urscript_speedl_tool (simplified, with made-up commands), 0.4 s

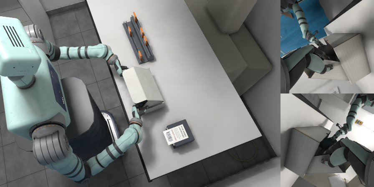R 21 1105 373, 72 37 59, -62 -3 78, 0, tips 11 31 104, 18 43 106, 4 43 104. L -52 1106 571, 93 36 0, -1 3 100, 1, tips 11 -32 104, 17 -46 105, 4 -45 106. Base. Camera 1217, -1 93 37, 100 1 0

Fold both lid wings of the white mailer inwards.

right: speedl(in_tool([0.000, 0.000, 0.000, 0.00, 0.00, 0.00]), a=5)
right: rq_move(255)
right: set_thumb([-0.001, -0.007, 0.003])
right: set_index([0.000, 0.009, 0.004])
right: set_middle([0.000, 0.003, 0.001])
left: speedl(in_tool([0.000, 0.000, 0.000, 0.00, 0.00, 0.00]), a=5)
left: rq_move(202)
left: set_thumb([0.002, 0.029, 0.000])
left: set_index([0.000, -0.029, 0.001])
left: set_middle([0.000, -0.030, 0.001])
set_base([0.000, 0.000, 0.000])
